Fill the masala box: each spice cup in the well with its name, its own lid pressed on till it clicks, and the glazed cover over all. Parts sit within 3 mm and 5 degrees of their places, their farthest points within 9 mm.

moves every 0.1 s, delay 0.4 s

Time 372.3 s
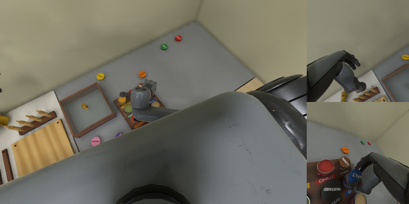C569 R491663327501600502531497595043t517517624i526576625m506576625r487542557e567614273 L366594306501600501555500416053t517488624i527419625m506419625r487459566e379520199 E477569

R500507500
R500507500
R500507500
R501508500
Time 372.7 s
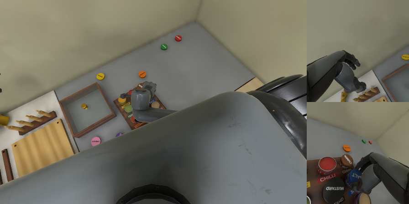C569 R491667327501600502531497595042t517516624i526575625m506575625r486543556e567614273 L366594306501600501555500416053t517488624i527419625m506419625r487459566e379520199 E477569

R501510500
R501511500
hold
R501510500
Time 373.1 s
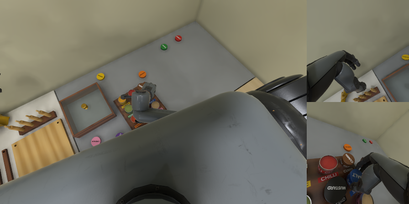C569 R490669328501600503531497595042t517516624i526575625m506575625r486543556e567614273 L366594306501600501555500416053t517488624i527419625m506419625r487459566e379520200 E477569

Re501500503
hold
hold
R501507500t503529493i499486497m500486496
R501504500t501510499i500495499m500495499
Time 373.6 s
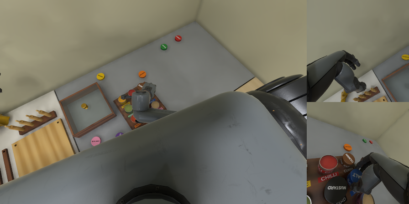C569 R490670328501600503531497595042t516516624i526574624m506575624r486543556e567614274 L366594306501600501555500416053t517488624i527419625m506419625r487459566e379520200 E477569

R501502500t500499500i500501500m500501500
R500501500t500499500i500501500m500501500
R500500499t500499500i500502500m500502500
R500498500t500499500
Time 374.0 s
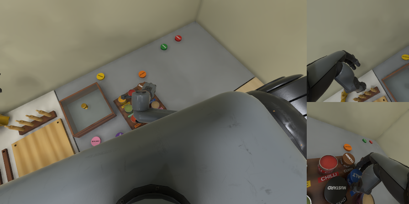C569 R490670328501600503531497595043t516516624i526575624m506575624r486543556e567614274 L366594306501600501555500416053t517488624i527419625m506419625r487459566e379520200 E477569

R500490503t500495500i500505500m500505500r500499501
R498482510500499500500t501493500i501509500m500509500r500499505
R494480526500494500500t501495500i501507500m500506500r500497506
R490483541500489500500t501499500i500503500r500498507e498493529
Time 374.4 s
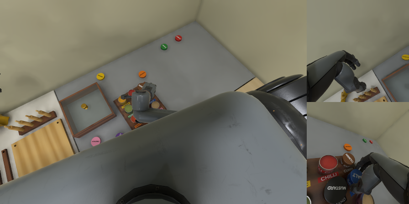C569 R490669327501600502531497595048t516513624i526577624m506578625r486543556e567614273 L366594306501600501555500416053t517488624i527419625m506419625r487459566e379520199 E477569

R489490550499485500500r500499505e499490535
R488497554499483501500r500500504e499489536
R488501555500482501500e497488534
R488504553500482501500e495486532
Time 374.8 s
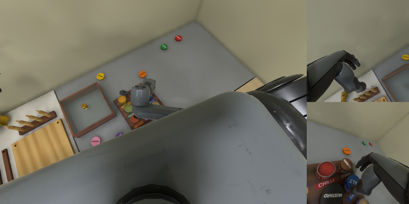C569 R489662335501600503525497597061t517507624i527585624m506585625r487541561e566613281 L366594306501600501555500416053t517488624i527419625m506419625r487459566e379520200 E477569

R490511544500484501500r500500501e493488526
R492517535501488501500e492492519
R496519521501493500500
R498518509500496500500
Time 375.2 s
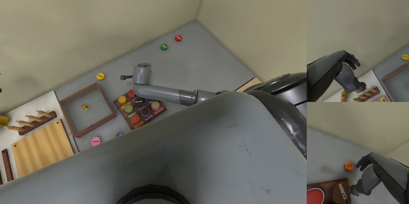C569 R483661358501600502499498600060t517509624i527584625m506585625r487540566e564607295 L366594306501600501555500416053t517488624i527419625m506419625r487459566e379520199 E477569

R499514501
R500508499
R501504499
R501503500
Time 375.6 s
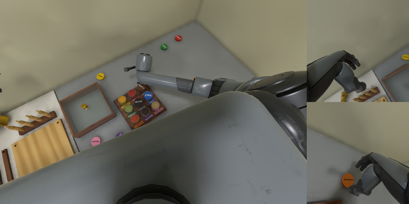C569 R481667371500600502485498599060t517509624i527584625m506585625r487540567e562605301 L366594306501600501555500416053t517488624i527419625m506419625r487459566e379520199 E477569

hold
hold
hold
hold
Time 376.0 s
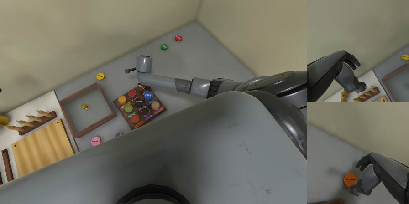C569 R480671371500600502483498599060t517509624i527584625m506585625r487540567e560606301 L366594306501600501555500416053t517488624i527419625m506419625r487459566e379520199 E477569

R500512499
R499524499t500502500i500497500m500497500
R499523500t500505500i499495500m500495500
R499515500i499495500m500495500
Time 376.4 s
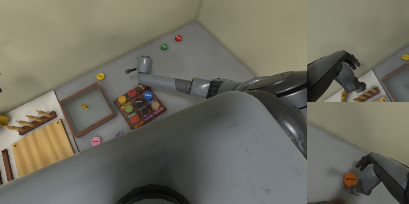C569 R480672371500600502483498599060t517509624i527584625m506585625r487540567e560606301 L366594306501600501555500416053t517488624i527419625m506419625r487459566e379520199 E477569

R500508500t500504500i500495500m500495500
R500505499t500504500i500495500m500495500
Rt500504500i500495500m500495500
Rt500499500i500495500m500495500
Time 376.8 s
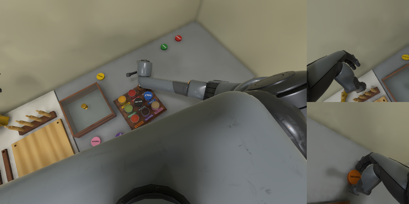C569 R480680371500600502483498599052t517512624i527580625m506581625r487540567e557607299 L366594306501600501555500416053t517488624i527419625m506419625r487459566e379520199 E477569

Rt500502500i500499500m500499500
Rt500508499i500497500m500497499r500500498
Rt501515498i500496499m500496498r500500497
R501501500m500495498
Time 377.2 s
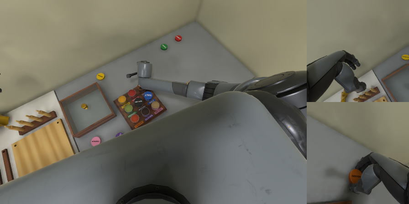C569 R480681371500600502483498599046t517514624i526576625m506577625r487540567e556607300 L366594306501600501555500416053t517488624i527419625m506419625r487459566e379520200 E477569

R501500501t501515498i500493499m500493498r500500497
R501498501r500500497
R500495501
R500488500r500500497
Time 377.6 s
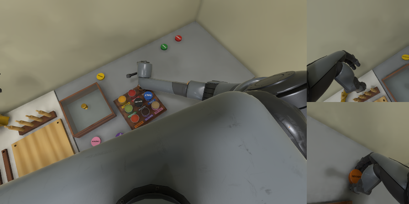C569 R480681371500600502483498599045t516515623i526576624m506576624r487540564e557607300 L366594306501600501555500416053t517488624i527419625m506419625r487459566e379520200 E477569

R500479499501499500500e510496504
R500472499500492500500e518491508
R500469498500485500500t502514498m500493499r500501497e523488510
R500469496500482500500
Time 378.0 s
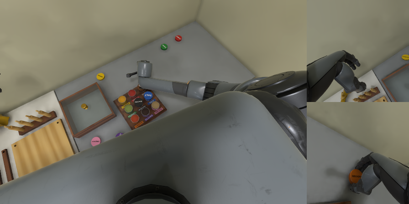C569 R480680371500600502483498599044t516515623i526575625m506576624r487540561e557607299 L366594306501600501555500416053t517488624i527419625m506419625r487459566e379520199 E477569

R500473493500481500500
R500477490499481500500
R499480487499481500500r500502499
R499484484500481501500
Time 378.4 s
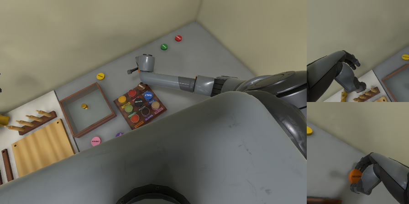C569 R480666370500600503465497594044t517515623i526575625m506576624r487541558e566602303 L366594306501600501555500416053t517488624i527419625m506419625r487459566e379520199 E477569

R499488482500481501500
R499491481499481500500e516482509
R498493480499481500500e513482510
R499496481500481500500e511484508
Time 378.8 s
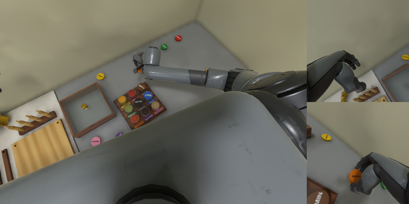C569 R480657364499600503440497580044t517515623i526575625m506576625r486543556e576596306 L366594306501600501555500416053t517488624i527419625m506419625r487459566e379520199 E477569

R499498480500481500500e509484508
R498499480499481500500
R498500481499482500500
R499500481500482500500
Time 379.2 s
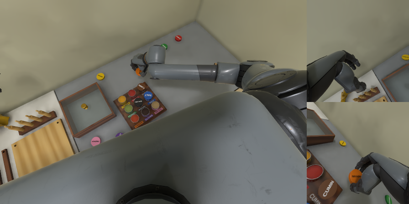C569 R479654355498600502420497559044t517515623i526575625m506576625r486543556e582589309 L366594306501600501555500416053t517488624i527419625m506419625r487459566e379520199 E477569

R499500481500481500500
R499500481499481500500
R499499481499481500500
R498499481500481500500
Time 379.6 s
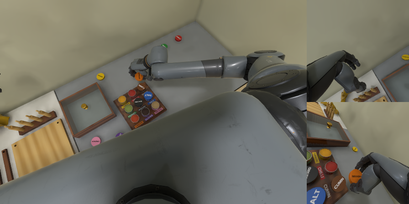C569 R479654347498600502406498535044t517515623i526575625m506576625r486543556e584582313 L366594306501600501555500416053t517488624i527419625m506419625r487459566e379520199 E477569

R498500481500481500500
R498500481499481500500
R499500481499481500500
R499500481500480500500
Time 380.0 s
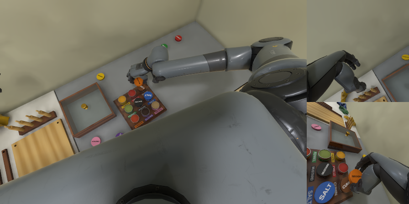C569 R478654338498600501400498506044t517515623i526575625m506576625r486543556e584575318 L366594306501600501555500416053t517488624i527419625m506419625r487459566e379520199 E477569

R499499480500480500500
R498499480499481500500
R498500480499481500500e488493509
R498499480500481500500
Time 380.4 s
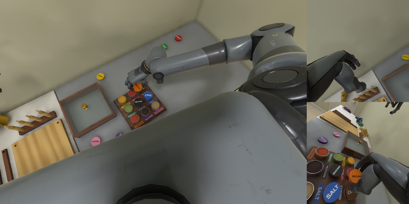C569 R477654330497600500403497478044t517515623i526575625m506576625r486543556e581569323 L366594306501600501555500416053t517488624i527419625m506419625r487459566e379520199 E477569

R499499479500481499500
R499500478500481499500
R499500478500481500500
R498500477499481500500
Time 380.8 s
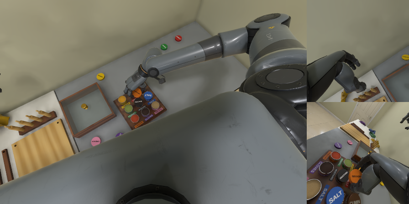C569 R477654321497600499413497451044t517515623i526575625m506576625r486543556e576567327 L366594306501600501555500416053t517488624i527419625m506419625r487459566e379520199 E477569

R498500476499481500500
R498500475500481500500
R498501474500481500500
R498502472500481499500
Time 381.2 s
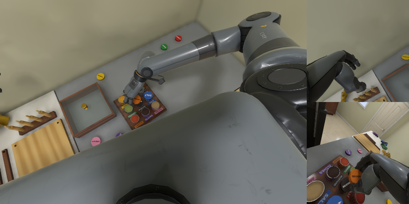C569 R476654312498600498431497428044t517515623i526575625m506576625r486543556e571568329 L366594306501600501555500416053t517488624i527419625m506419625r487459566e379520199 E477569

R499504471500483499500e480504504
R499507477500488500500
R499509484500493500500
R499510492
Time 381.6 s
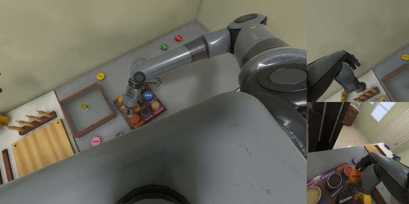C569 R475655302498600498451497413044t517515623i526575625m506576625r486543556e566570330 L366594306501600501555500416053t517488624i527419625m506419625r487459566e379520199 E477569

R500510498
R501508500
R501505500
hold
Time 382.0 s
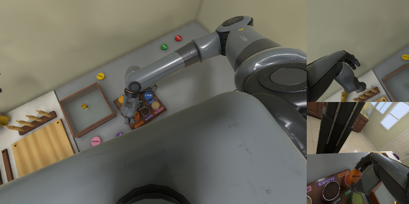C569 R475658293499600498466498406044t517515623i526575625m506576625r486543556e559573331 L366594306501600501555500416053t517488624i527419625m506419625r487459566e379520199 E477569

hold
R500500500
hold
hold
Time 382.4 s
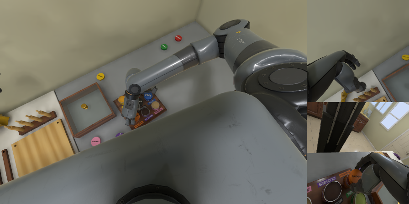C569 R475661292499600498465498406044t517515623i526575625m506576625r486543556e558574330 L366594306501600501555500416053t517488624i527419625m506419625r487459566e379520199 E477569

hold
R500501500
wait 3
R498505499t501523496i499489498m500488497r500499501
R497511499t502535491i499483496m500483495
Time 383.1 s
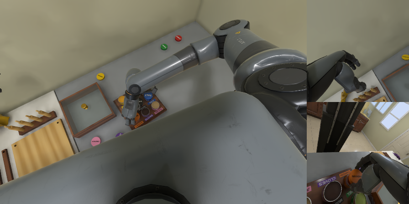C569 R475661293499600498465498406044t517515623i526575625m506576625r486543556e558574330 L366594306501600501555500416053t517488624i527419625m506419625r487459566e379520199 E477569

R498512499t503537490i499482496m500482494
R499510499t504537489i499481495m500481494
R500509499
R500508500r500501499
R500507500
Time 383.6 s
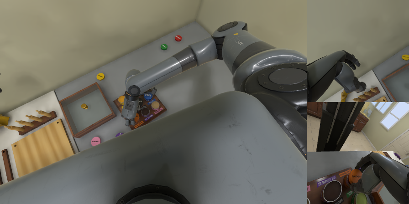C569 R474664292499600498466498406043t515516623i526575625m506576625r486542557e556576329 L366594306501600501555500416053t517488624i527419625m506419625r487459566e379520199 E477569

R500507500
R500508500
R500508500
R500509500
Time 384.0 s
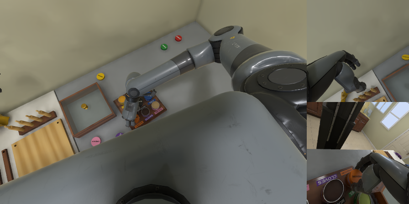C569 R474668292499600498465498406042t515516623i526574624m506576625r486543557e556578328 L366594306501600501555500416053t517488624i527419625m506419625r487459566e379520199 E477569

R500510501
R500510501
hold
hold
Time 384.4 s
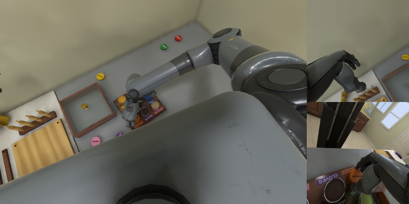C569 R474670292499600498465498406042t516516623i526574624m506575624r486543556e555579328 L366594306501600501555500416053t517488624i527419625m506419625r487459566e378520200 E477569

R500506501t502520497i499491499m500491498
R500503501t500501500i500500501m500499500
R500501501t500499500i500501500m500501500
R500500501t500499500i500501500m500501500
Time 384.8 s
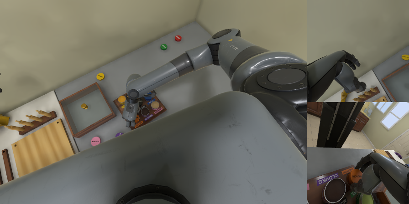C569 R474670292499600498466498406042t516515623i526574624m506575624r486543556e555579328 L366594306501600501555500416053t517488624i527419625m506419625r487459566e378520200 E477569

R500499501t500499500i500502500m500502500
R500497500t500499500i500501500
R498490498t500493500i501508500m500508501r500499503
R494482493500499500500t501494500i501508500r500498506
R484480482500496500500t501497500i501506500m500505500r500497507
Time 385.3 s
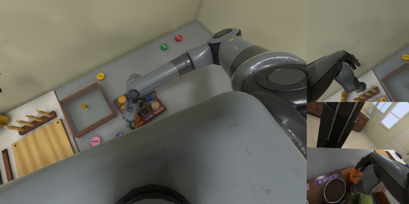C569 R474670292499600498465498406047t516513623i526576624m506577624r486543556e556579328 L366594306501600501555500416053t517488624i527419625m506419625r487459566e379520199 E477569

R474483470500493500500r500498507e470501502
R467491461500491500500e458507498
R465501460500490500500t500501500r500500503e453512491
R470511465500491500500
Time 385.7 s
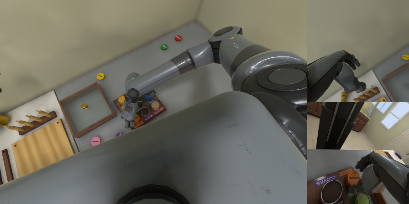C569 R472665290499600498467498406060t516508624i527583625m506584625r487542560e553578329 L366594306501600501555500416053t517488624i527419625m506419625r487459566e379520199 E477569

R478518474500493500500
R488520485500496500500
R496517494500498501500
R500512499
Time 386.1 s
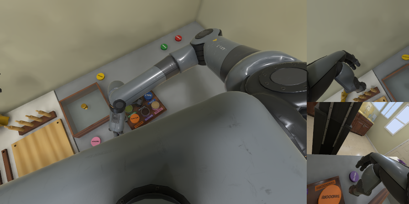C569 R458662274499600498480498402059t516508624i527584625m506584624r487540566e535582326 L366594306501600501555500416053t517488624i527419625m506419625r487459566e379520199 E477569

R500507500
R500504500
hold
hold
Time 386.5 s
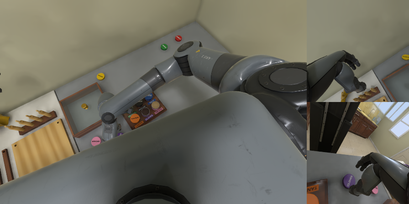C569 R453671268500600498486498401059t516509624i527584625m506584624r487540566e529587321 L366594306501600501555500416053t517488624i527419625m506419625r487459566e379520199 E477569

hold
hold
R500513501
R498525500t500503500i500497500m500498500
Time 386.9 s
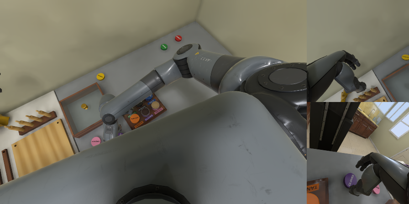C569 R453672268499600498485498401059t516509624i527584625m506584624r487540566e529587321 L366594306501600501555500416053t517488624i527419625m506419625r487459566e379520199 E477569

R499522499t500505500i500495500m500495500
R499514500t500505500
R500509500t500505500i500495500m500495500
R500505500t500504500i500495500m500496500
